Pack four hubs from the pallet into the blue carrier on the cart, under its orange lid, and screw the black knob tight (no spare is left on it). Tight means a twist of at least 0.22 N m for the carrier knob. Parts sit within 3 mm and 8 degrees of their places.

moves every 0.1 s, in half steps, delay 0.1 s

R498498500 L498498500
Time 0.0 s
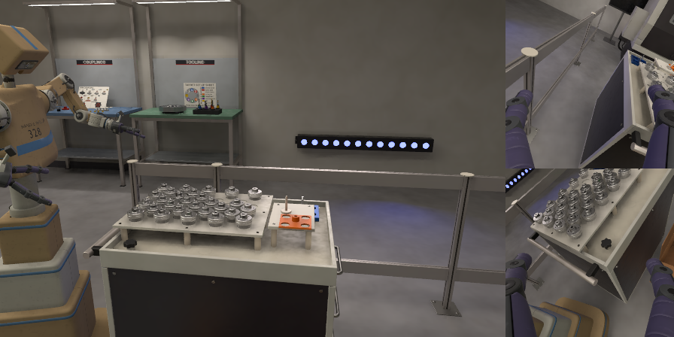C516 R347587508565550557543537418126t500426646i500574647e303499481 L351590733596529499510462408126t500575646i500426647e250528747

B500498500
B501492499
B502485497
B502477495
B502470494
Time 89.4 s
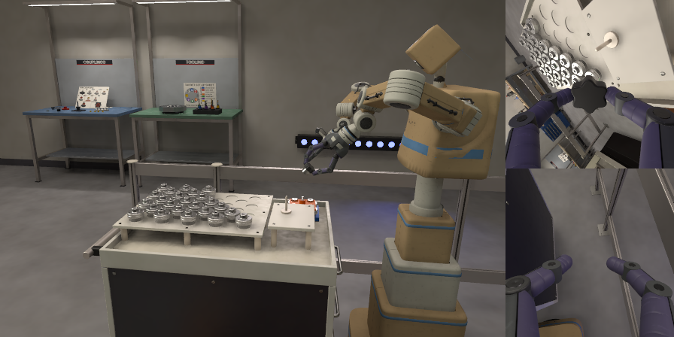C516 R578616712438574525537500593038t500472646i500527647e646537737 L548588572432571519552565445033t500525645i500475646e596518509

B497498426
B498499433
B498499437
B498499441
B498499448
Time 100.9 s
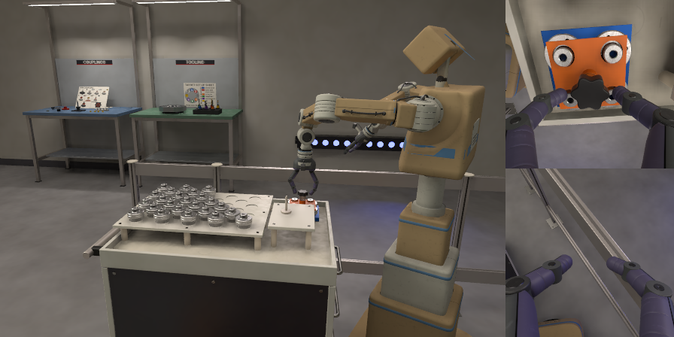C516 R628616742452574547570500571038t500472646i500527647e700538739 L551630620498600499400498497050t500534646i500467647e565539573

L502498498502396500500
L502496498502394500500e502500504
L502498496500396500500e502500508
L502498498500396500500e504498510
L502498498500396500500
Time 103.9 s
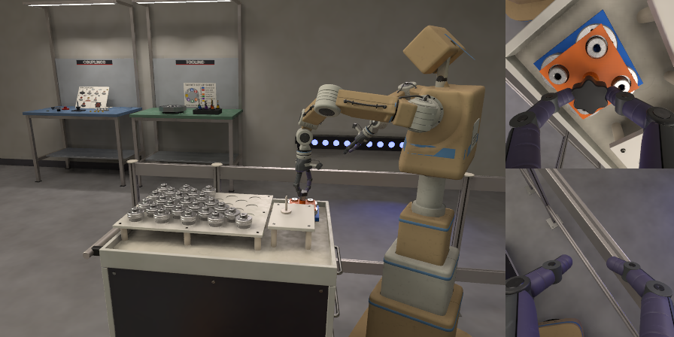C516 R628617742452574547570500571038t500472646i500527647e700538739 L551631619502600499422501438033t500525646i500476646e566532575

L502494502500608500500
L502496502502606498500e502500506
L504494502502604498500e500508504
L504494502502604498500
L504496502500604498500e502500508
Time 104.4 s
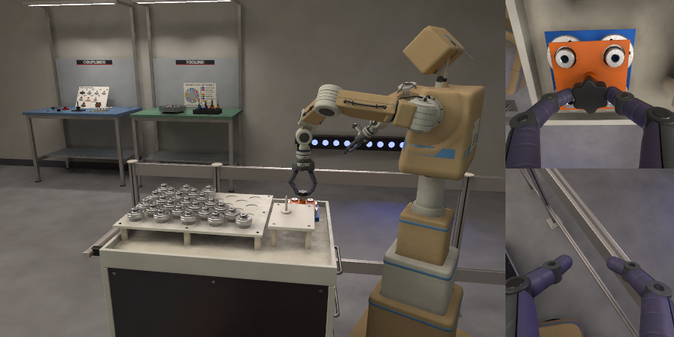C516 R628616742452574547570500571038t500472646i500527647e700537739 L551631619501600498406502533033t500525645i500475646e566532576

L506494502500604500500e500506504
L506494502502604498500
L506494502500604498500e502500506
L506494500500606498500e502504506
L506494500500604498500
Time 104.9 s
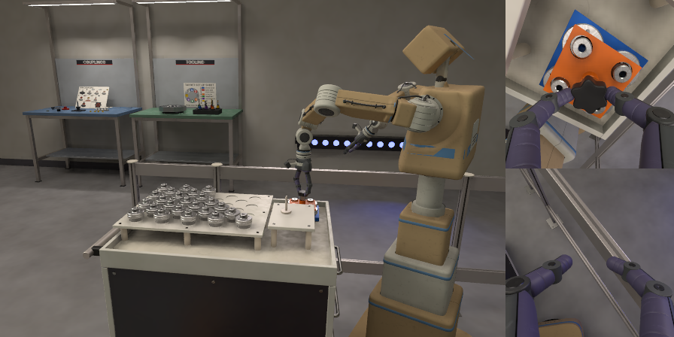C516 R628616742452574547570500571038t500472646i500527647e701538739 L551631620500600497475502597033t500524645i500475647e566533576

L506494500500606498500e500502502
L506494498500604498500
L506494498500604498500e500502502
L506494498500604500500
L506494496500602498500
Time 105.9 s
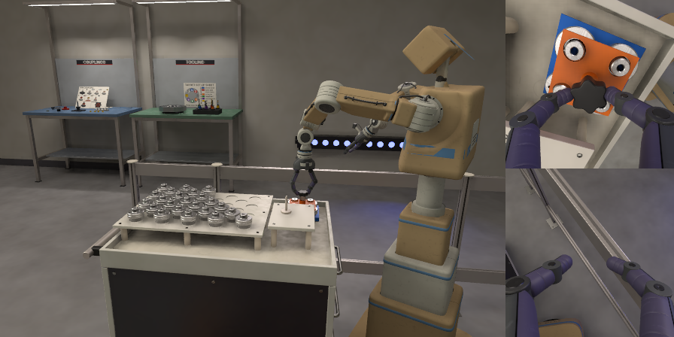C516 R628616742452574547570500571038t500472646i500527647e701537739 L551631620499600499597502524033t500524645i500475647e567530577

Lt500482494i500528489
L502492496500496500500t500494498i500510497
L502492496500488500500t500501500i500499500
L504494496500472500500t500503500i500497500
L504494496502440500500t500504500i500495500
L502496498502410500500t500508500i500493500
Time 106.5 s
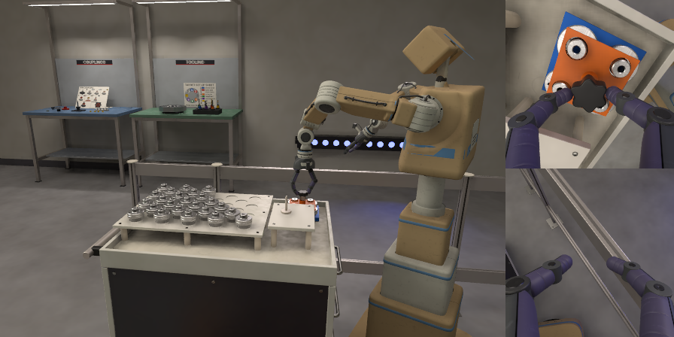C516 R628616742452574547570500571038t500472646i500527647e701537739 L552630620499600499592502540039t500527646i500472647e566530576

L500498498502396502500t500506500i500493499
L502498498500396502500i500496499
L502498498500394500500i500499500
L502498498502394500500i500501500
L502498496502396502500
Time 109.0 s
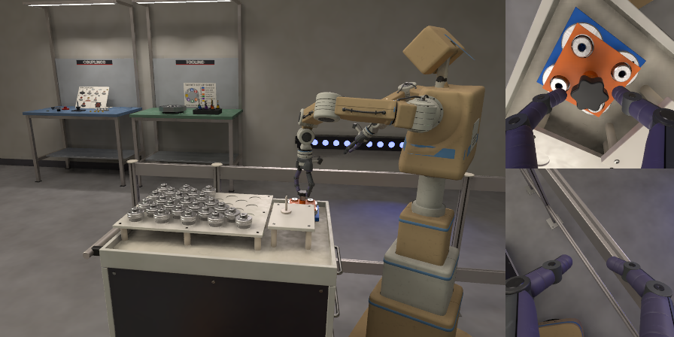C516 R628616742452574547570500571038t500472646i500527647e701538739 L551630620499600499563500422051t500534646i500466646e565538573

L502498498500480500500
hold
hold
L502500496502500498500t500496500i500505500
L502502496
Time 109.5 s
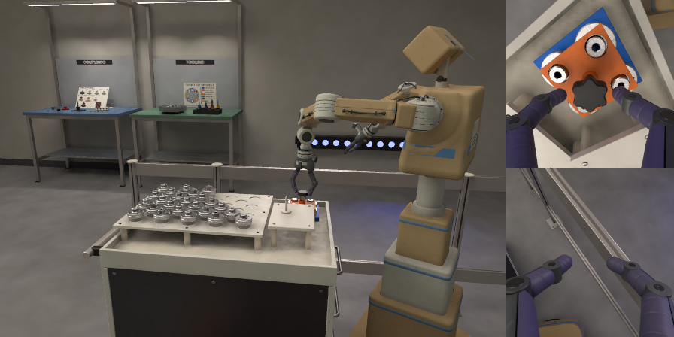C516 R628616742452574547570500571038t500472646i500527647e701538739 L551630620499600499576500435051t500533646i500466646e564539573

L500502498502502498500t500496500i500505500
L500500498502506500500t500496500i500505500
L502498496500512500500t500496500i500505500
L502496498500524500500t500496500i500505500
L502496498500558500500t500496500i500501500
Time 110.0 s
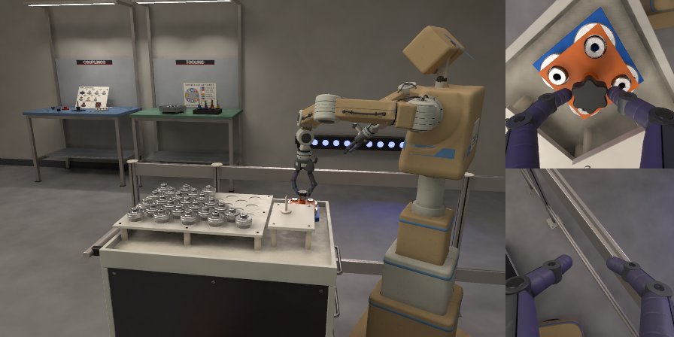C516 R628616742452574547570500571038t500472646i500527647e701538739 L551631620500600500571500429037t500527646i500473647e564539572

L502498498500588498500t500495499i500507498
L502498498498602498500t500486495i500520493e507480520
L502496498498606500500t500478492i500532487
L502496498500606500500t500477490i500534485
L502496498500606498500t500476490i500534485
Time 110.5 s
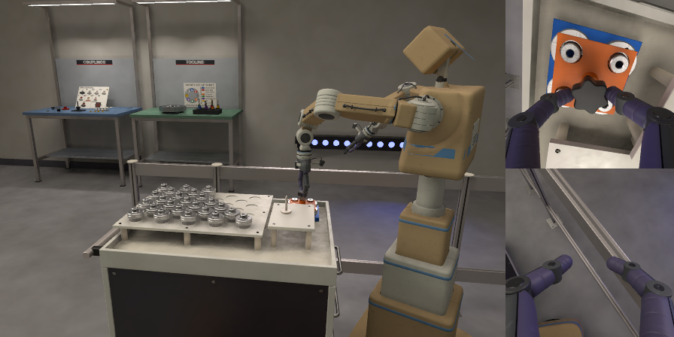C516 R628616742452574547570500571038t500472646i500527647e700538739 L551631620500600498492499400033t500525646i500476646e566534575

L502496498498604498500
L502496500498604498500t500476491e504500512
L502496500500604498500
L502496500500604500500e502500506
L502496500500606500500e502502506
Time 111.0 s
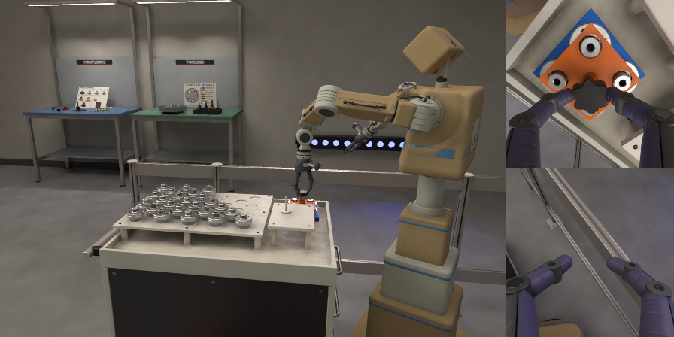C516 R628616742452574547570500571038t500472646i500527647e701538739 L551631620500600497412499452033t500525645i500476646e566533577

L502496500498606498500e502504508
L502494500498606500500e502502506
L504496500500606500500
L504494500500606498500e500500500
L504494500498604498500e500510504
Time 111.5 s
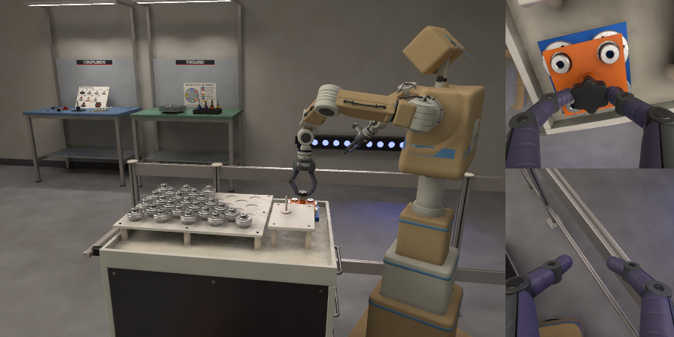C516 R628616742452574547570500571038t500472646i500527647e701538739 L551631620498600497413500549033t500525646i500476646e566532577

L504496500498604498500
L504496500500604498500e500500500
L506494500500604498500
L506494500500606498500e500502500
L504494498498606500500
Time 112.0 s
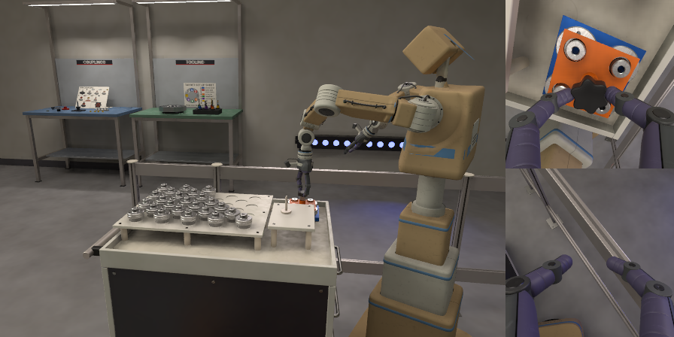C516 R628616742452574547570500571038t500472646i500527647e701538739 L551631620497600498493501600033t500525645i500475646e566532576

L504494498498608500500e500506502
L504496498498604498500
L504494498500606498500e500502500
L504494498500604498500
L504494496498596498500
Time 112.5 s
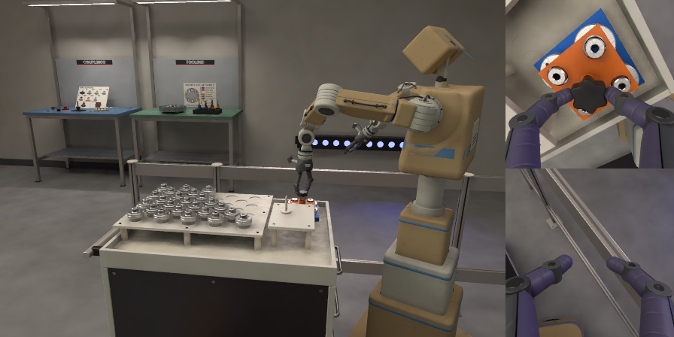C516 R628617742452574547570500571038t500472646i500527647e701538739 L551631620498600501581502559033t500524645i500475646e566531575

L502494498498562500500
hold
hold
hold
hold
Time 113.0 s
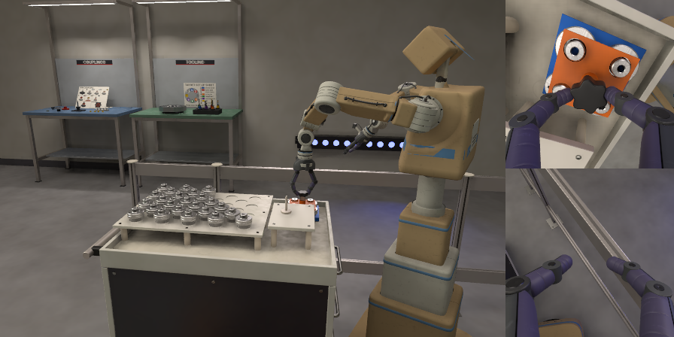C516 R628616742452574547570500571038t500472646i500527647e701538739 L551631620498600500597501526033t500524645i500475646e566530576

hold
L502492496
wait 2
Lt500488496i500519494
L502490496t500499500i500501500
L502490496500490500500t500502500i500498500
L502492496500472500500t500504500i500496500
L502496498502440500500t500507499i500493499
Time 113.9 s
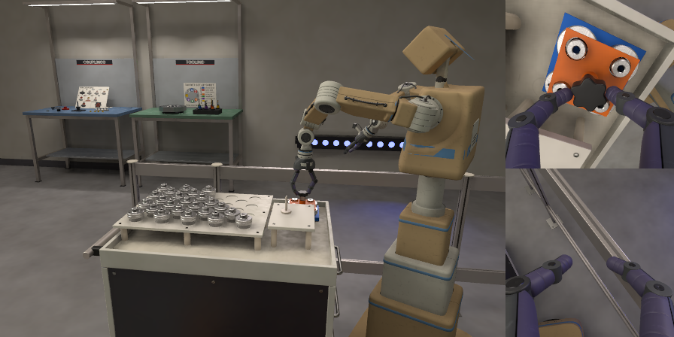C516 R628616742452574547570500571038t500472646i500527647e701538739 L551630620498600500593502535039t500527646i500472647e566530575

L502498498502410500500t500507500
L502498498502396500500i500496500
L502500496502394500500
L502498496500396500500
L502498498500394500500
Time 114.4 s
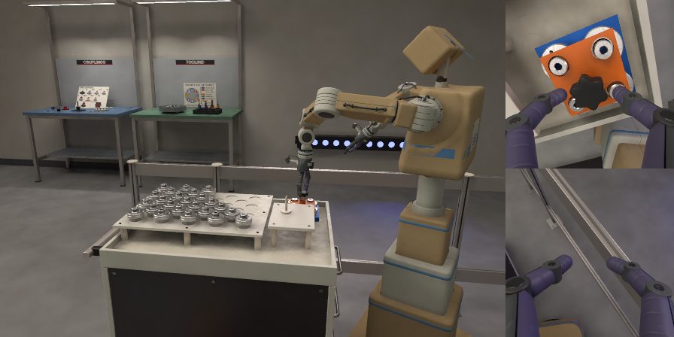C516 R628616742452574547570500571038t500472646i500527647e701538739 L551630620498600500526500596051t500534646i500466647e565535573

L502498498502394500500
L502498498502394500500
L502498496502394500500e502504504
L502498496502394500500
L502496498502396500500e502500506
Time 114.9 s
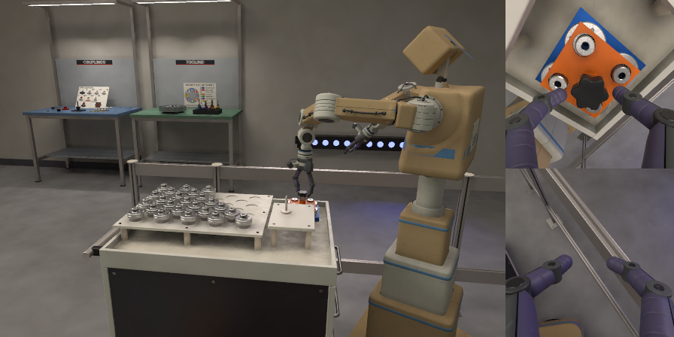C516 R628616742452574547570500571038t500472646i500527647e701538739 L551630620498600500433499574051t500534646i500466647e564539572

L502496498502394498500
L502498498502396498500e502498506
L502500496500394500500
L502496498500394500500e502504508
L502496498502396500500e500500504
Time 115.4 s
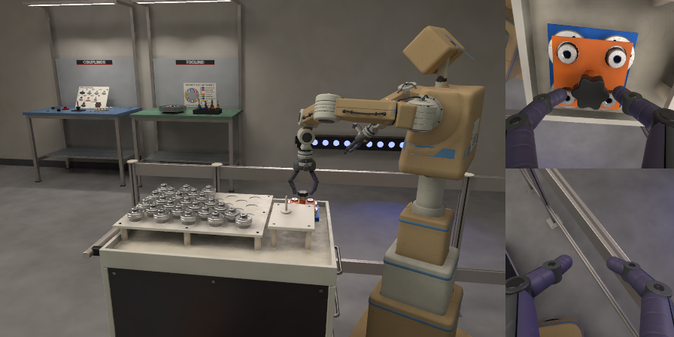C516 R628616742452574547570500571038t500472646i500527647e701538739 L551630620499600500402499483051t500534646i500466647e564539572

L502498498502392500500e502496506
L502498496502392500500
L502496498502396500500e498502502
L502498498502392500500
L500496498502394500500e500500504
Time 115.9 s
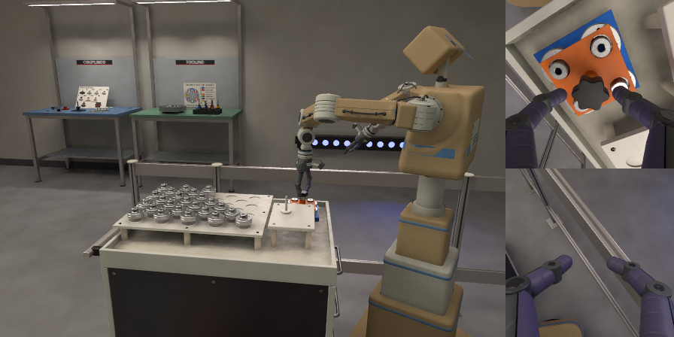C516 R628617742452574547570500571038t500472646i500527647e701538739 L552630620498600500464500407051t500534646i500466647e564539572

L500498496502396498500e500496504
L502498498502394500500e502500506
L502498498502394500500e500500504
L502498498502394500500e500504504
L502496498502400500500
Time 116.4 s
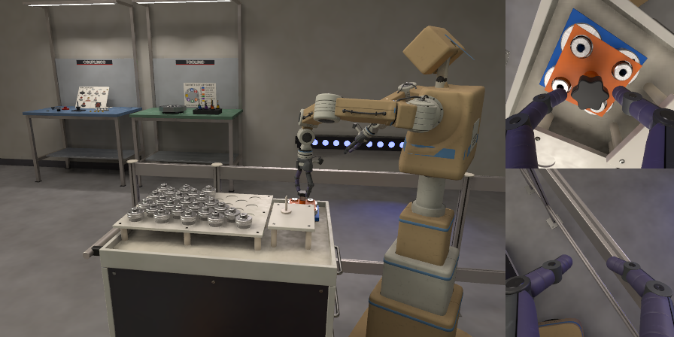C516 R628617742452574547570500571038t500472646i500527647e701538739 L551630620498600500559501419051t500534646i500466647e564539572

L502496496502438500500
hold
L502498498
hold
Lt500495500i500505500
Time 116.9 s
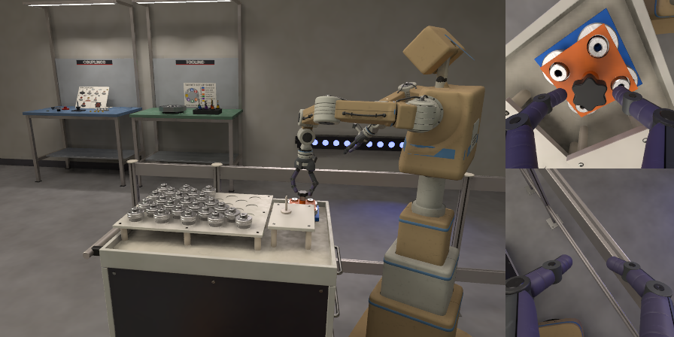C516 R628616742452574547570500571038t500472646i500527647e701538739 L551630620498600501579502438051t500534646i500466647e564540571

L502502498498500498500
L502504498498500496500t500495500i500505500
L502502500500502498500t500495500i500505500
L502500498500506500500t500495500i500505500
L502498498500512500500t500498500i500505500
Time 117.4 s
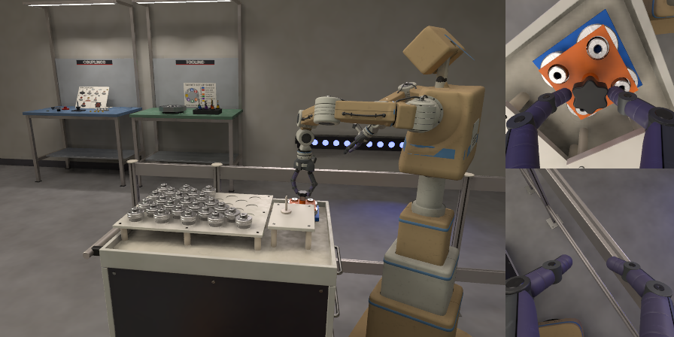C516 R628616742452574547570500571038t500472646i500527647e701538739 L551631620500600500577500437037t500527646i500473647e564541572

L502496498500524500500i500501500
L502498498500558500500t500491498i500514496e502486510
L502498498500590500500t500481494i500526490
L502496498498604502500t500475490i500535484
L502496498498606502500
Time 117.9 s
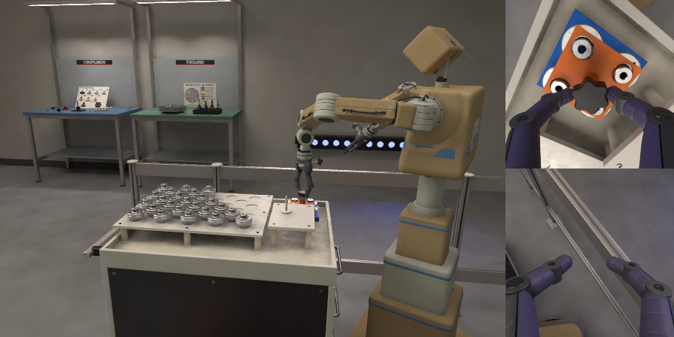C516 R628616742452574547570500571038t500472646i500527647e701538739 L552632620500600499527499404033t500526646i500476646e565538574

L500496498500606500500t500475490i500534484e506480512
L500496498500606500500i500534485
L500496500498608502500
L500496500498606502500
L500496502500604502500e502496504
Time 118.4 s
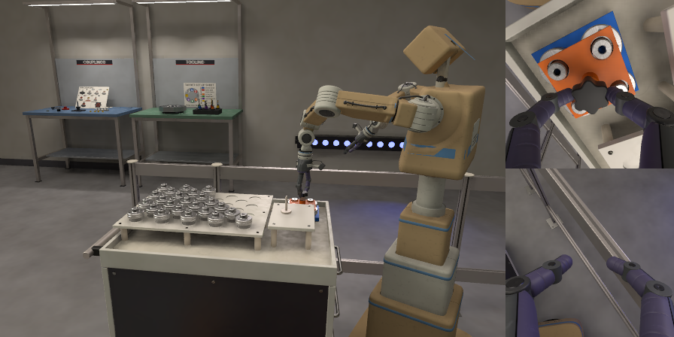C516 R628616742452574547570500571038t500472646i500527647e701538739 L552632620498600499432498427033t500525646i500476646e566532576

L502494502500604502500e500502500
L502494502500606502500e500504500
L502496502498608500500
L502494502498606502500e500504502
L504494504500604502500
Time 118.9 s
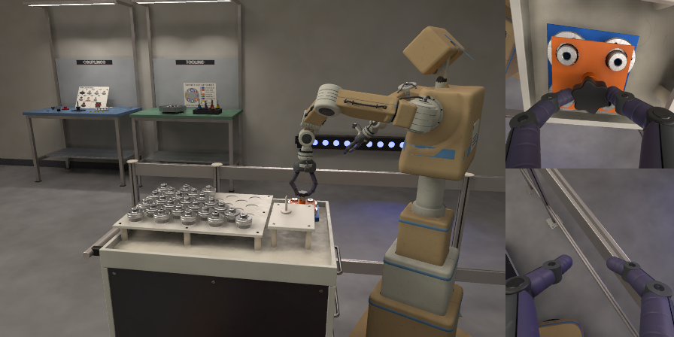C516 R628616742452574547570500571038t500472646i500527647e701538739 L551632619497600500402497518033t500525646i500476646e566532574

L504494504500606500500e500504502
L504494504500608502500
L504494504500608502500e500500500
L506494502500606500500e498508498
L506494502500606500500
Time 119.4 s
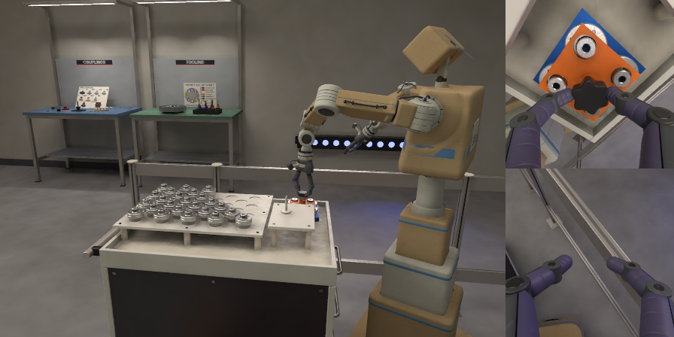C516 R628616742452574547570500571038t500472646i500527647e701538739 L551632619498600501463498593033t500525646i500476646e565533573

L506494502500606500500e500502502
L506494502500608502500e500506502
L506494500500608500500
L506494500500606500500e500504502
L506494500500606500500
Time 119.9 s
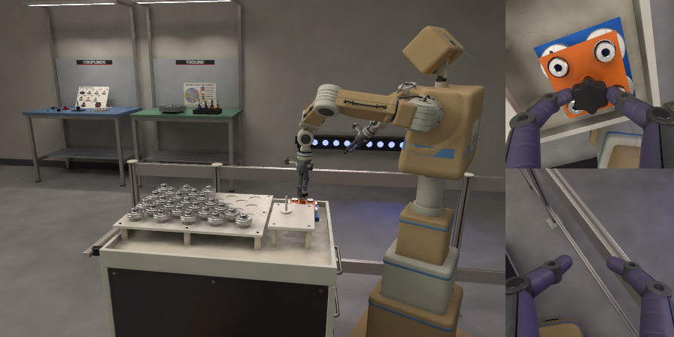C516 R628616742452574547570500571038t500472646i500527647e701538739 L551632620499600502559499580033t500525646i500475646e565533573

L506494498498606500500
L506494498498600500500
L506494498500560500500
L504494498500522500500
hold
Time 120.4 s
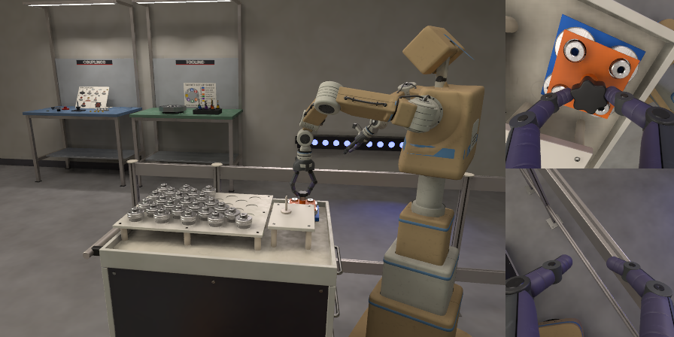C516 R628616742452574547570500571038t500472646i500527647e701538739 L551632620500600501597500525033t500524646i500475647e566530575

hold
Lt500482493i500528489
L504492498500496500500t500494498i500510497
L504492496500488500500t500501500i500499500
L504494496502472500500t500503500i500497500
L504494498500438498500t500505500i500496500
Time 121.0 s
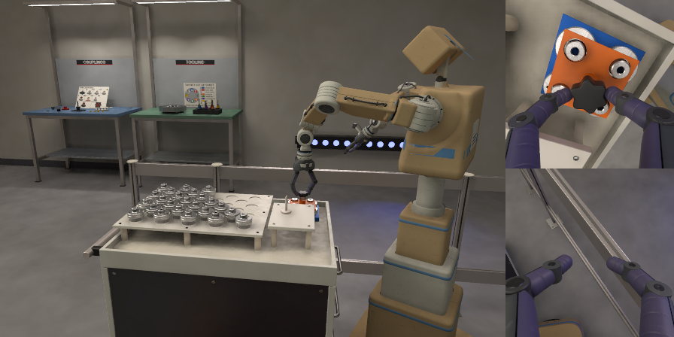C516 R628616742452574547570500571038t500472646i500527647e701538739 L551631620500600502594500535038t500526646i500472647e566530574

L502496498500408498500t500509500i500493500
L500498498500396498500t500506500i500494499
L502498496500394498500
L502498496500394500500i500499499
L502498498500394500500i500501500
